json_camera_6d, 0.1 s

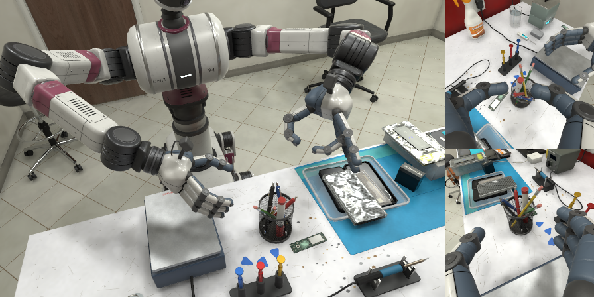R 3 83 676, 91 36 19, -10 66 -74, 99, tips 0 -60 145, 23 58 147, 0 57 147, -23 58 147. L 166 1 624, -49 86 -12, -79 -38 48, 27, tips 0 23 129, 23 -102 129, 0 -22 130, -23 -101 131. Camera 670, -8 -75 -66
{"right": {"position": [0.003, 0.083, 0.676], "rotation": [0.392, -0.661, -0.640, -0.101, 0.661, -0.744], "gripper": 0.099, "thumb": [0.000, -0.060, 0.145], "index": [0.023, 0.058, 0.147], "middle": [0.000, 0.057, 0.147], "ring": [-0.023, 0.058, 0.147]}, "left": {"position": [0.166, 0.001, 0.624], "rotation": [-0.365, -0.331, -0.870, -0.790, -0.384, 0.478], "gripper": 0.027, "thumb": [0.000, 0.023, 0.129], "index": [0.023, -0.102, 0.129], "middle": [0.000, -0.022, 0.130], "ring": [-0.023, -0.101, 0.131]}}

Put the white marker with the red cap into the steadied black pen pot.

{"done": true}
